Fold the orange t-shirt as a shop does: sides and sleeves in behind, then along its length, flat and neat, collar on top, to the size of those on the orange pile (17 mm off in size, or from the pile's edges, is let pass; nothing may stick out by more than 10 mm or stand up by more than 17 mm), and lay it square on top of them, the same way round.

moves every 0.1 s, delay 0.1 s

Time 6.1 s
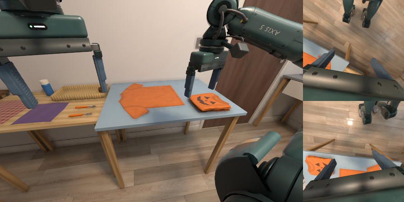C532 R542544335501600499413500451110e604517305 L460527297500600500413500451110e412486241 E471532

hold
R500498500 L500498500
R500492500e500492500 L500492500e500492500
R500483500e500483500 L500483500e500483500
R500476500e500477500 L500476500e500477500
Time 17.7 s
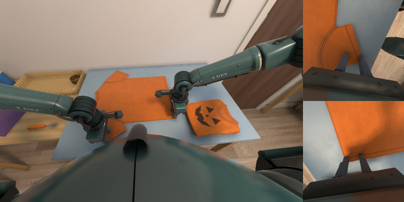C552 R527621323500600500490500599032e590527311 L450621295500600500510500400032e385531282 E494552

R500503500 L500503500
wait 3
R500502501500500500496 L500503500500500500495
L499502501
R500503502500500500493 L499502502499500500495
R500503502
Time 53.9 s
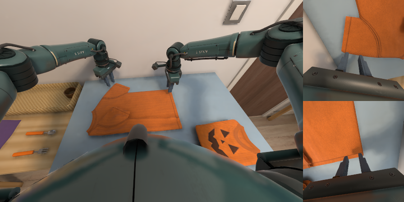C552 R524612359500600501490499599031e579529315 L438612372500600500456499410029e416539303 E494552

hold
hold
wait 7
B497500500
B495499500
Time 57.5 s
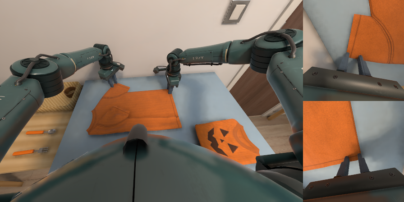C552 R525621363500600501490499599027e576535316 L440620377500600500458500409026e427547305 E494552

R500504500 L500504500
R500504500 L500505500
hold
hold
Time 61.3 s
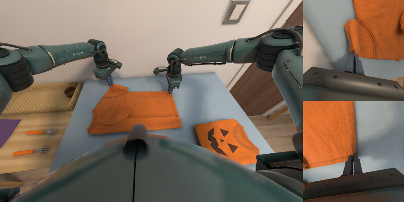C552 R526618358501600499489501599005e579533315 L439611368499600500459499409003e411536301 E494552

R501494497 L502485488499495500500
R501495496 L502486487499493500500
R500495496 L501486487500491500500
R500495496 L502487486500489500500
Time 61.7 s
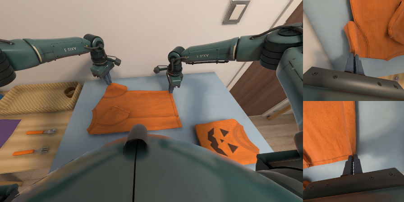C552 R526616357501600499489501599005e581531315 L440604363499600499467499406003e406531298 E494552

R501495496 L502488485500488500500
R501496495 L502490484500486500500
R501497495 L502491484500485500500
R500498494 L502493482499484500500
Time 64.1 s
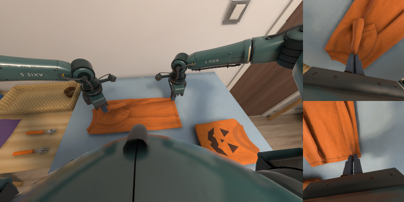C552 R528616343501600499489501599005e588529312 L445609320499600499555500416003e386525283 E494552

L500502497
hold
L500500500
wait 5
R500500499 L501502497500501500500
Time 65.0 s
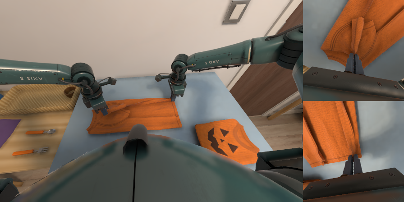C552 R528617343501600499489501599005e588529312 L445610318499600499555500416003e386525283 E494552

R500501498 L501504493500502499500
R501501497 L501505490500503499500e500499499
R501502497500500501500 L502506489500505500500
R500502497 L503506489500505500500
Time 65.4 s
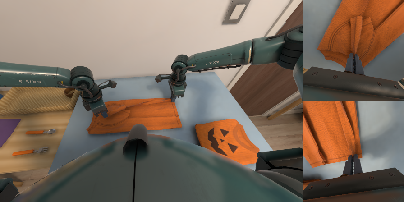C552 R528617342500600499489501599005e588529312 L446612315500600500551500414003e386525282 E494552

R500502496 L503508487500505500500
R500502496 L502508487500505499500
R500502497500501500500 L502507488500505499500
R500502497 L502506491500504499500
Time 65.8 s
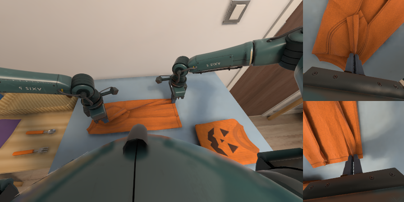C552 R528618341500600499489501599005e589530311 L447615310500600500544500410003e385527282 E494552

L502505492500503500500
L501503495500502500500
R500500499
L500501500
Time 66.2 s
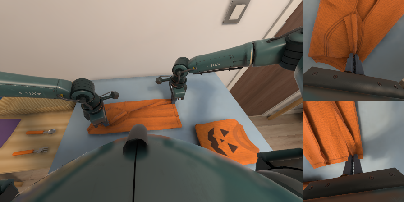C552 R528618340500600499490501599005e589530311 L447616308501600500541500409003e385528282 E494552

hold
hold
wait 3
R500500499500500500514 L501500499500500500515
R500500497500500500528 L501500497500500500529
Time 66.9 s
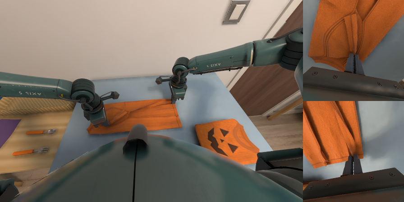C552 R528618340500600499490501599005e589530311 L447616308501600500541500409003e385528282 E494552

R501500496 L501499496
R501500497501500500530 L501499496500500501532
R501500497 L502500497
R500500497500500500522e499495500 L502500497500500500524
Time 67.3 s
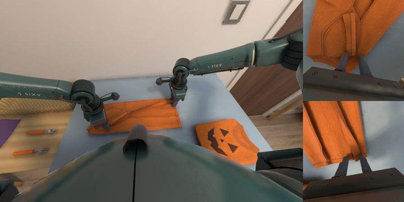C552 R528618339500600500490500599038e590530311 L448616306500600500541500409036e385528282 E494552

R500500497e499495500 L501500497
R500499497e502499499 L501499497
R500500497e502500499
hold
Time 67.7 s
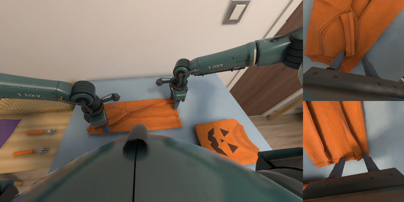C552 R528618337500600500490500599056e590528311 L448616305500600500541500409056e385528282 E494552

R500500500500499500500
hold
hold
R499500499499501500500 L502500505500499500500
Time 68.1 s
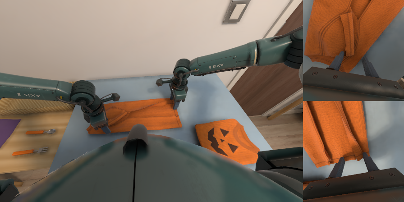C552 R528618337500600500489500599056e590528311 L448616305500600500541500409056e385528282 E494552

R499499499498501500500 L505499510498497500500
R499499498497500499500 L511498514497494499500
R500499498496500499500 L515498516497491498500
R500499497496500500500 L518499517497489498500
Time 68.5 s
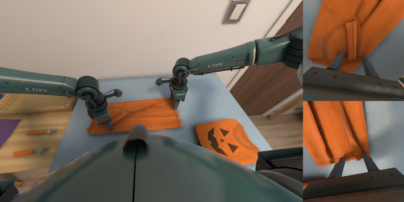C552 R528617336501600497490503599056e589528311 L451615309501600497547497412056e387528284 E494552

R500499496496500500500 L519499515497489498500
R501500494496500500500 L518499511496489497500
R501499493496500499500 L515499506497490497500
R501499492496500499500 L512499500497492497500e505499504
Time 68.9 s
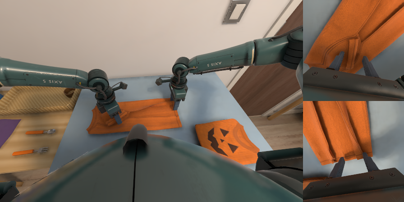C552 R528617334501600490490510599056e589529311 L459615315506599492561490422056e394530290 E494552

R500498492496500500500 L511499494497495498500
R501498492496500500500 L510499491497497498500
R501498492497500500500 L510499489498499498500
R501499492497500499500 L510499489498500498500
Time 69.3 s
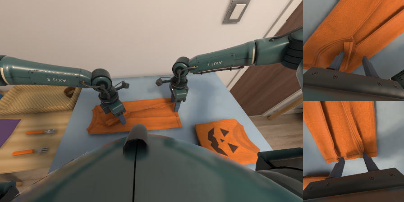C552 R529616331501599485490515598056e590529311 L464614312510599488565485426056e395530291 E494552

R501498492497500499500 L509498489498501498500
R500498493498500500500 L508498490
R500498494 L507498491
L504498494
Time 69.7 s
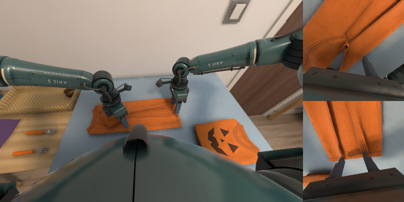C552 R529615328502598482490518598056e590529311 L468613308511598487564482425056e396530292 E494552

hold
R500500500
hold
R500500499 L501500500
R501501497 L502501499500499500500
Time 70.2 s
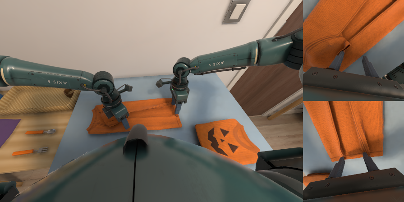C552 R529615327502598482490518598056e590529311 L468613307511598487564482425056e396530292 E494552

R501502495 L504502497
R501502493 L505502494
R500502492 L506502492
R501502491 L506502492
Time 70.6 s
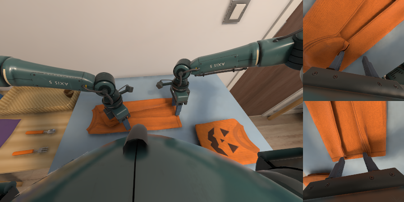C552 R529616325502598482490518598056e591529310 L469614305511598487565483426056e397530293 E494552

R501501491 L506502492
R501500491 L505500493
R501498491501500500500 L505498493
R501495493503500500500 L505494495502500502500
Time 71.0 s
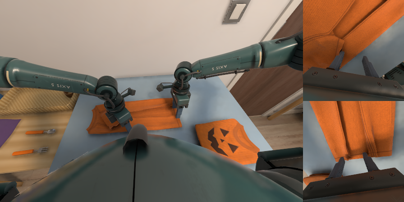C552 R529616322502598482490518598056e592529310 L472614303511598487565482426056e398530294 E494552

R500491495504500500500 L505490496503499503500
R500486496504500501500 L505486499504499503500
R500484496504500501500e505487495 L504486502503498503500
R500489498503500500500 L503490502502499502500
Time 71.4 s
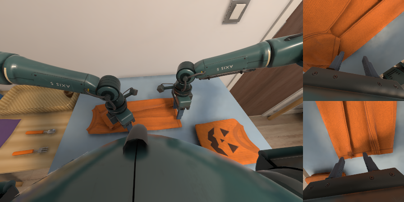C552 R530612319501599488490512599056e595525307 L474610301508599491566488426056e401526295 E494552

hold
R500500500
hold
R500500499500499500494 L500500501500499500494
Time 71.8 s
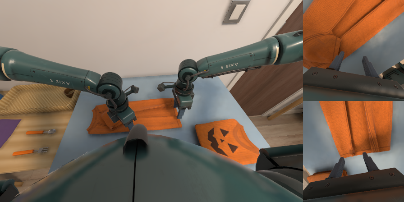C552 R530610319501599490490510599056e595524307 L474608302507599493567490426056e402525295 E494552

R501500497500495500500 L502499507500498500500
R502499494501490501489 L504498514500496501491
R503499492501487501500 L506498518500494501500
R502499492501487501495 L507498520500493501495
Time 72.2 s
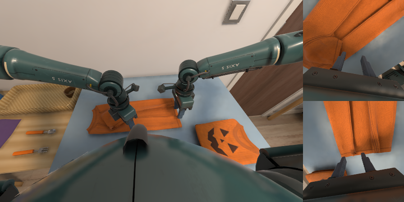C552 R530610318502600490483510598045e596524307 L475608304507600493569490428045e403525296 E494552

R502499492500486500500 L508497522501492501500
R502499492500486501494 L509497523501492501494
R502500492501485501500 L511498524501491501500
R502500492501484501500 L512498525500491501500e515498507
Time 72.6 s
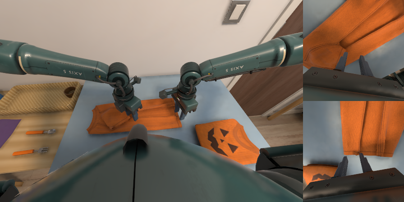C552 R531610314502600492461508592034e598524306 L479607315506600494578492438034e409526299 E494552

R501500492501484500500 L513498525500490501500
R501500493501484501500 L515499525501490501500
R501501493500483501500 L517500524501489501500
R501501493500483501500 L518501524501489501500
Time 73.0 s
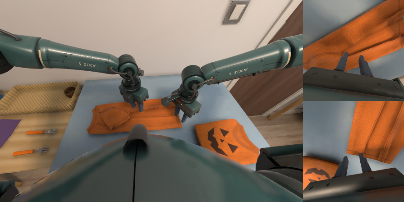C552 R532610311502600494440506580034e599524305 L485606325505600495586493450034e417526303 E494552

R500502494501483501500 L519501523501488501500
R500502494501483501500e499497500 L520502522501488501500
R500502494501482501500 L521503520501488501500
R499501495501482500500 L522504518501489501500
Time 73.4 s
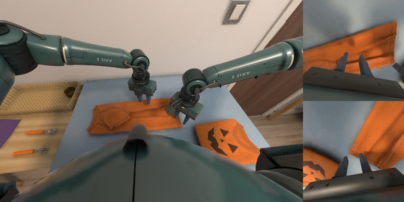C552 R532611308502600495422505562034e599523305 L493607334504600497594495465034e428528306 E494552

R498502495500483500500 L523504516501489501500
R498503496500483501500 L524504515501489501500
R499503497501483501500 L524506513501489501500
R499503497501483501500 L524506511501489501500
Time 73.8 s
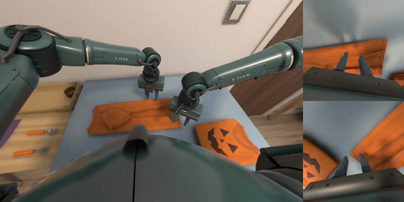C552 R531611306502600497409503541034e598524305 L503609341503600498598497481034e440532307 E494552

R497503497501484501500 L523506510501490501500
R497504497501485501500 L523507508501490501500
R497504498501485501500 L523507506501491501500
R497504499500485501500 L522506505501491501500
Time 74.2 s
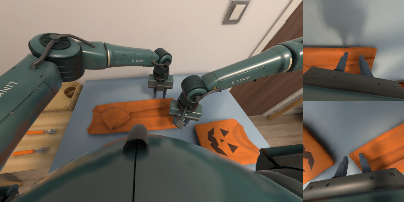C552 R531613305501600499402502521034e597524306 L511611344502600499600498494034e449535307 E494552

R497503499500486500500 L520506504501492501500
R497504499501487500500e496499503 L518506503500493501500
R497504500501487501500e497498502 L517506502500494500500
R497503500501488501500 L515505502501495500500
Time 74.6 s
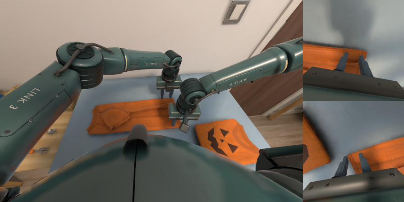C552 R529614304501600499400501500034e596525307 L520614346500600499600500506034e460538305 E494552

R498502500500493500500 L509503501501497500500
hold
R500500501500500500500
hold
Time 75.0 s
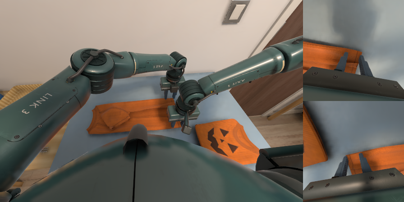C552 R529615304500600500401500489034e595525308 L524615347500600500599500511034e465540304 E494552

L500500500
R500502500 L500502501
R500504500 L500504502
R500506500 L500506502
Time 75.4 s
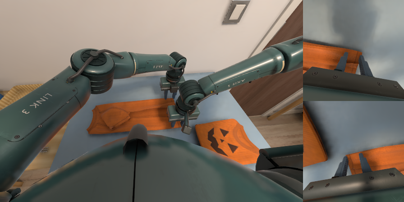C552 R529616305500600500401500489034e595525308 L524616347500600500599500511034e465541304 E494552

R500507500 L500507502
R500507500 L500506502
R500505500 L500505502
R500503501
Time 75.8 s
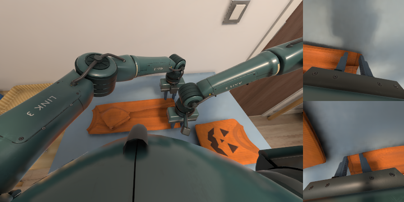C552 R529618305500600500401500489034e594526308 L524618348500600500599500511034e467543303 E494552

hold
R500500500 L500500500
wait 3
R500501500 L500501500
R500502500 L500502500
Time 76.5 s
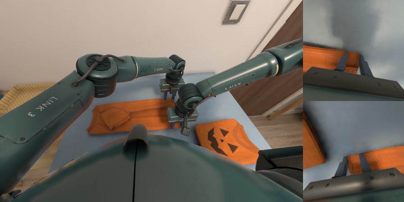C552 R529619305500600500401500489034e594527308 L524619348500600500599500511034e467543303 E494552

R500503500 L500503500
R500503500 L500503500
R500502500 L500503500
R500502500 L500503500
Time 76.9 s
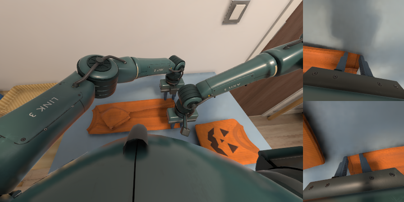C552 R529620305500600500401500489034e594527309 L524620348500600500599500511034e467544303 E494552

R500503500 L500504500
R500503500
R500503500
hold
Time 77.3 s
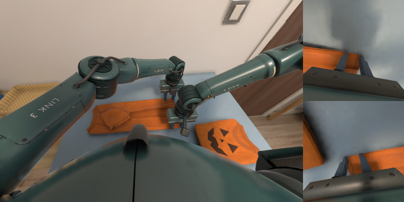C552 R529621305500600500401500489034e594528309 L524620348500600500599500511034e467544303 E494552

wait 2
R500502500500500500495 L499503500500500501495
R499502500 L498503500
R498503500500500500493 L498504500500500500496
R497503500 L497503500
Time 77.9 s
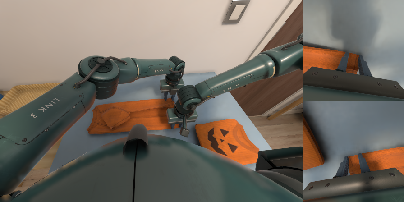C552 R528621305500600501401500489029e593528309 L524620348500600500599500511029e468544303 E494552

R497502500499500501495 L497503500500500500494
L496504500
R498502499499500500496 L496503500500500501496
R497502499 L496503500
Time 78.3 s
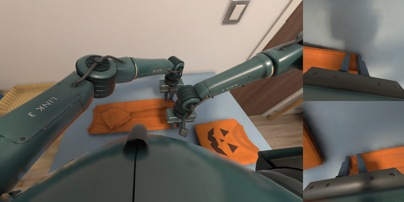C552 R527621305500600500401500490021e593528310 L523620348501600500599499511020e466544303 E494552

R497503500500500500495 L496503500499500501495
R498503500 L496503500
R498502500500500500496 L497503499500500500496
R497502499 L496503499
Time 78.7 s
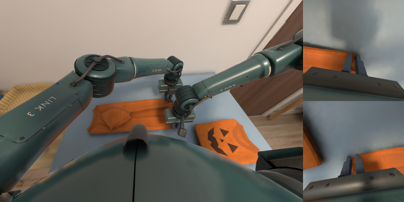C552 R526621305500600501401500490010e591528310 L522620348500600500599500511009e465544304 E494552

R497503499499500500497 L496504500500500500497
L496503500
R498502500 L497503500
R497503500 L496503500
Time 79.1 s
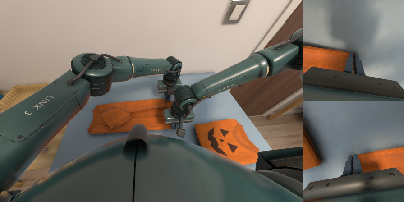C552 R525621305500600500401500490004e590529311 L521620348500600500599500511005e463543304 E494552

hold
L497504500500500501490
hold
hold
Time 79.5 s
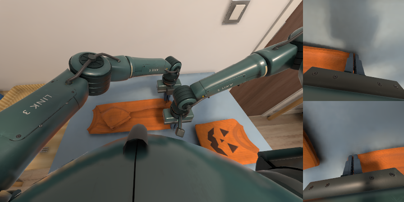C552 R525621305500600500401500490004e590529311 L520620348500600500599500511004e463543304 E494552

R499502499
L499503500
hold
R500502500
hold
R499499500 L498500500
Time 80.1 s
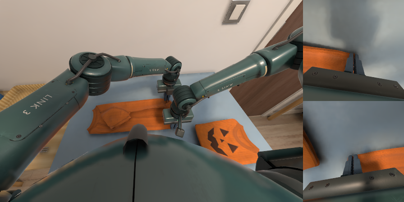C552 R525621305500600500401500490004e590529311 L520620347500600500599500511004e463543304 E494552

R497494500 L496495500
R495488499500499501500 L494489500
R493484499 L493484499
R493482499 L492482499
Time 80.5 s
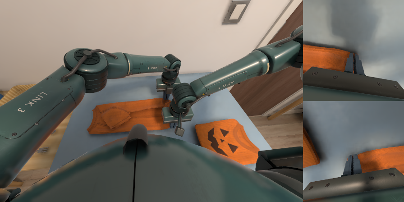C552 R523617304499600500401499489003e590527311 L518617347499600500599500510004e461541305 E494552

R492482499 L492482499
R492481499 L492481500
R491480499 L491480499
R490479499 L490480499
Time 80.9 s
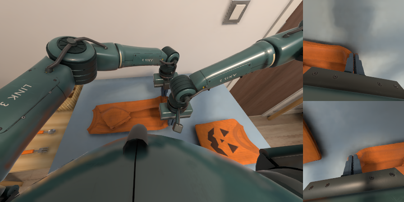C552 R520609304499600500401499489003e589523311 L515609347500600500599500510004e456535306 E494552

R489479499 L489479499
R489480499 L489479499499500499500
R488479499e489485500 L488479499
R486480498 L487480498
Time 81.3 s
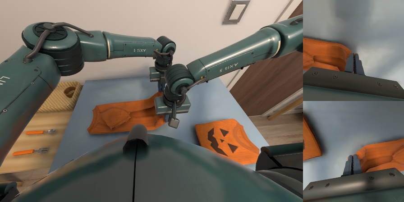C552 R515600303499600500401499489003e586519311 L510600346500600500599500511004e450529307 E494552

R485480498 L486480498
R485481499499500500500 L485481499
R484482498 L484483499
R483483498 L483483498
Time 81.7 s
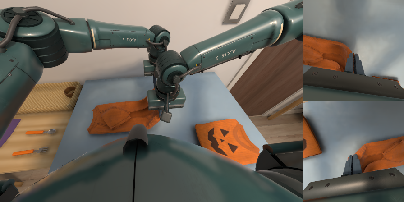C552 R508591303500600499401499489003e580512311 L504591346500600500599500511004e441522306 E494552

R482484498 L482484498
R482485498 L482485498
R482487498 L481487498
R481489498 L480489498
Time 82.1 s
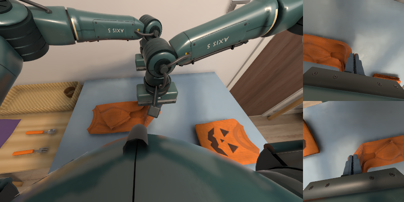C552 R501585302500600500401500489003e573509312 L496585345500600500599500510004e433518305 E494552

R479490498 L480491498
R479492498 L480493498
R479494498 L479494498
R479497498e478495501 L478496498
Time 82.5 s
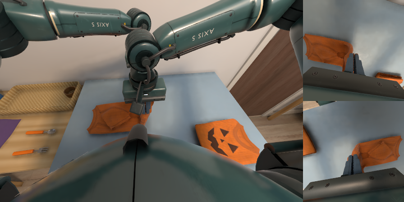C552 R492581301500600499401500489003e564508313 L487581344500600500599500510004e425516303 E494552

R478499498 L478498497
R478500498 L478501497
R478502497 L478503498
R478504497 L478504498
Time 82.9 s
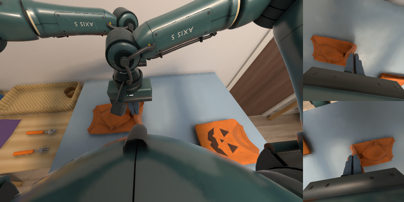C552 R484581300500600499401500489003e557507313 L479581343500600500599500510004e419516301 E494552

R477505497500500501500 L478505498500500501500
R477507498 L478507498
R478508498500500502500 L478509497499500502500
R479510498500500502500 L478510497
